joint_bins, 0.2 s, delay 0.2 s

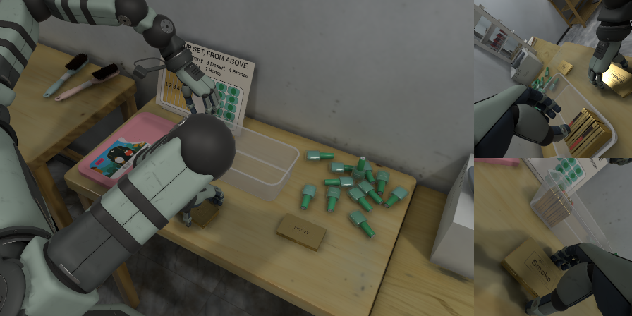R joints 116 0 50 122 48 35 5, 421 11 12, 4 -1 -100, 94 35 4, 73, tips 12 -4 104, 17 81 105, 3 82 105, -11 82 102. L joints 122 49 68 103 47 -22 -86, 506 147 175, 1 -1 -100, -47 88 -1, 22, tips 13 -22 104, 17 -57 106, 3 -57 106, -11 -57 103. Torso joints 618. Base. Camera 180 -550 795, 37 60 -71, 85 -53 -1

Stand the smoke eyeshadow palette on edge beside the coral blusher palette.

128 128 128 128 128 128 128 200 128 133 128 128 124 128 129 125 128 128 124 128 128 128 128 128 128 128 128 71 128 128 128 128 128 128 128 128 128 128 128 128 128 128 128 128
